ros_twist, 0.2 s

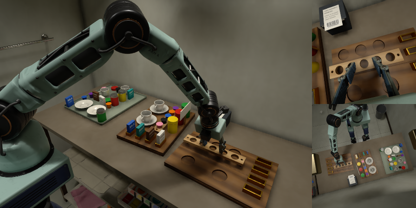R 571 -351 849, 43 0 -90, -1 -100 0, 61. Base. Camera -110 -559 1424, 71 52 -49, 58 -81 -1

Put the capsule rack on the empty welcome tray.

twist: {linear: {x: 0.001, y: -0.001, z: -0.068}, angular: {x: 0.00, y: 0.00, z: 0.00}}
gripper: {position: 0.057}
cmd_vel: {linear: {x: 0.000, y: 0.000}, angular: {z: 0.00}}
